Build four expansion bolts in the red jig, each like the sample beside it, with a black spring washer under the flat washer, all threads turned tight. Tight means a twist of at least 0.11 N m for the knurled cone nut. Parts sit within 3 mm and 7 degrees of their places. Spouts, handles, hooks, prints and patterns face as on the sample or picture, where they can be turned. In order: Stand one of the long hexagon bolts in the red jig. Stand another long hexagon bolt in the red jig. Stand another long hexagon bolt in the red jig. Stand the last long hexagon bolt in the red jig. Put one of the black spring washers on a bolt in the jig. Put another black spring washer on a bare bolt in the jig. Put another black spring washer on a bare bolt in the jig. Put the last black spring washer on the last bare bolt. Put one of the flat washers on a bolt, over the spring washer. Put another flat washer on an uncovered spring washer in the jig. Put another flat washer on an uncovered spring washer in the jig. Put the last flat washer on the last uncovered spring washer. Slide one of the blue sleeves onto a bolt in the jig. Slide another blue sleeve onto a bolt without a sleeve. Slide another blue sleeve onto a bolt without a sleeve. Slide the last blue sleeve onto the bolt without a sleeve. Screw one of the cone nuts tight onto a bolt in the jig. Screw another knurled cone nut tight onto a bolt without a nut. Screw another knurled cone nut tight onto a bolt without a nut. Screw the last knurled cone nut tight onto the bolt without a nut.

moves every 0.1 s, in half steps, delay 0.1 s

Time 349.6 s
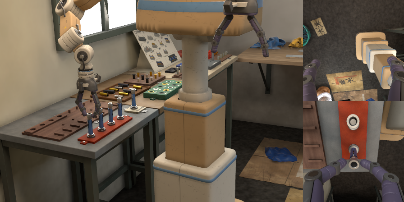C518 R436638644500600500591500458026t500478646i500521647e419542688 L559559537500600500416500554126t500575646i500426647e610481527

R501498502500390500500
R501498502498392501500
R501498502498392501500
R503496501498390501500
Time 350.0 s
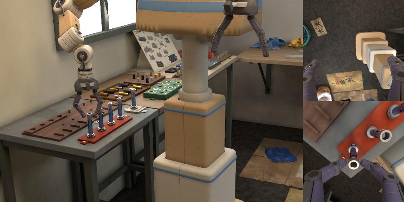C518 R436638644501600500593499537026t500478646i500521647e417541687 L559559537500600500416500554126t500575646i500426647e610481527

R503496501500392500500
R501498502500390500500
R501498502500392500500
R502498499498392501500
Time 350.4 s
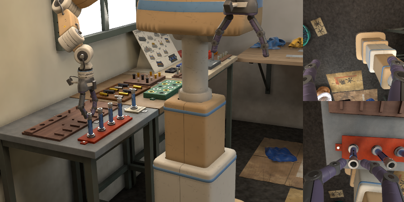C518 R436638644501600500535500594026t500478646i500521647e416539686 L559559537500600500416500554126t500575646i500426647e610481527

R503498501500394500500
R501496502500390500500
R501498502500390500500
R503498501498392501500
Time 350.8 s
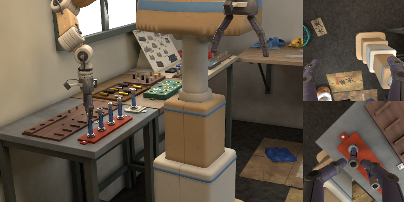C518 R436638644500600500456500590026t500478646i500521647e415538685 L559559537500600500416500554126t500575646i500426647e610481527

R503498501500392500500
R501496502500416500500
R501498502499460498500
R501498502
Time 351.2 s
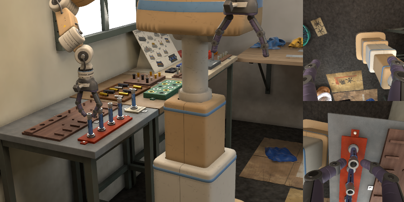C518 R436638644500600500407500536026t500478646i500521647e414537683 L560559537500600500416500554126t500575646i500426647e610481527

hold
hold
Rt500505500i500494500
hold
Rt500505500i500494500
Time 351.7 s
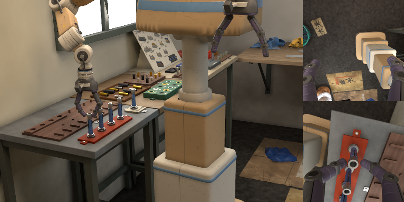C518 R436638644501600500405501531024t500480646i500520647e414537684 L559559537500600500416500554126t500575646i500426647e610481527

Rt500505500i500494500
Rt500502499i500495498
Rt500505498i500491496
R501498502501524502500e497498495
R503498501501568502500t500507498i500491497
